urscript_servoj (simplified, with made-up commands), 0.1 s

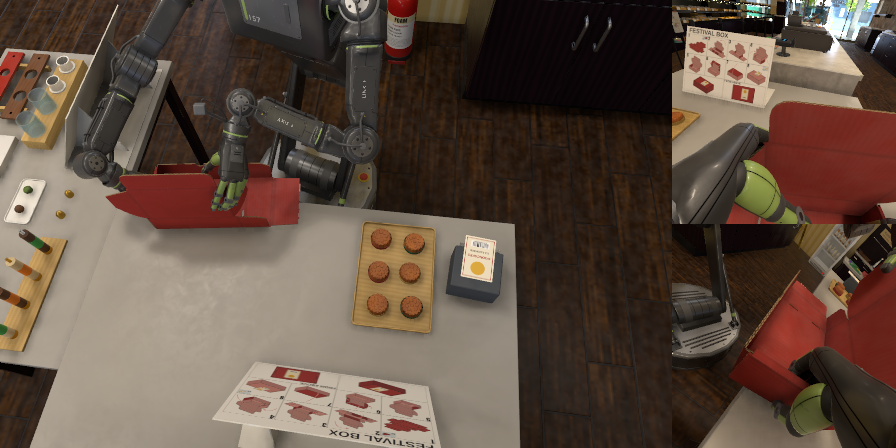R joints 51 22 -40 46 78 -93 -103, 521 -201 802, 1 -2 -100, -38 93 -2, 7, tips 16 38 122, 21 59 124, 4 61 123, -12 65 121, -27 64 109. L joints 47 19 -65 116 2 -99 125, 503 10 973, 46 -48 -75, -71 -71 2, 94, tips 15 7 124, 21 -102 126, 4 -101 125, -12 -102 122, -27 -99 105. Torso joints 458. Base. Camera 916 570 2011, -38 -21 -90, -40 91 -4
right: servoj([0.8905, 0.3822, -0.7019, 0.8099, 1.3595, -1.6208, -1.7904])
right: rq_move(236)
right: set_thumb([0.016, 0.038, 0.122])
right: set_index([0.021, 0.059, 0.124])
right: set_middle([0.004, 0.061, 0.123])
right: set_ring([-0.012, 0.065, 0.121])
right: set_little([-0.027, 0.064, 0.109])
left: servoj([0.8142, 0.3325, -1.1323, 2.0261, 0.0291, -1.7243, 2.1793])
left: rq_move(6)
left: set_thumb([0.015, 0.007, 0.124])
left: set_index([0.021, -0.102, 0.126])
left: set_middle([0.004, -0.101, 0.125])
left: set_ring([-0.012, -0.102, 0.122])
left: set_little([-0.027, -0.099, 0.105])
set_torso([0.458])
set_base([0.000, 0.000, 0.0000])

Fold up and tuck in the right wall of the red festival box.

right: servoj([0.8799, 0.3812, -0.7218, 0.8339, 1.3267, -1.5957, -1.7682])
right: rq_move(255)
right: set_thumb([0.018, 0.063, 0.110])
right: set_index([0.020, 0.046, 0.119])
right: set_middle([0.004, 0.056, 0.121])
right: set_ring([-0.012, 0.062, 0.120])
left: servoj([0.8148, 0.3311, -1.1321, 2.0209, 0.0298, -1.7215, 2.1785])
left: rq_move(7)
left: set_thumb([0.015, 0.008, 0.125])
left: set_index([0.022, -0.100, 0.126])
left: set_middle([0.004, -0.102, 0.125])
left: set_little([-0.028, -0.101, 0.104])
set_base([0.000, 0.000, 0.0002])
